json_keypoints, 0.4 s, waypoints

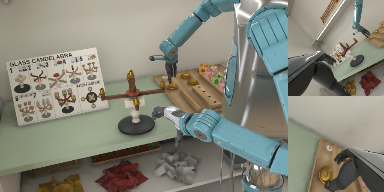R 398 -557 65, 0 0 -100, -6 -100 0, 67, tips 15 6 124, 24 87 125, 6 88 125. L 325 114 173, 39 -37 -84, -62 57 -54, 96, tips 15 12 123, 21 -106 124, 4 -106 125. Base. Camera 171 1050 763, 21 -87 -44, -98 -19 -8
{"right": {"points": [398.1, -556.8, 185.0, 400.9, -513.6, 65.0, 395.3, -600.1, 65.1], "thumb": [14.6, 5.7, 123.7], "index": [23.7, 87.2, 125.0], "middle": [6.2, 87.6, 125.0]}, "left": {"points": [277.7, 157.9, 274.1, 289.1, 146.8, 141.8, 360.5, 80.2, 204.3], "thumb": [15.1, 12.0, 123.1], "index": [21.2, -105.7, 124.2], "middle": [4.1, -106.2, 125.3]}, "base": [0.0, 0.0, 0.000]}

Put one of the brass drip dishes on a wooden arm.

{"right": {"points": [397.9, -555.9, 150.8, 400.2, -512.5, 30.8, 395.4, -599.3, 30.8], "thumb": [14.7, 5.6, 123.7], "index": [23.6, 87.4, 125.0], "middle": [6.2, 88.3, 125.0]}, "left": {"points": [277.8, 157.8, 274.3, 289.2, 146.8, 142.0, 360.6, 80.2, 204.5]}}
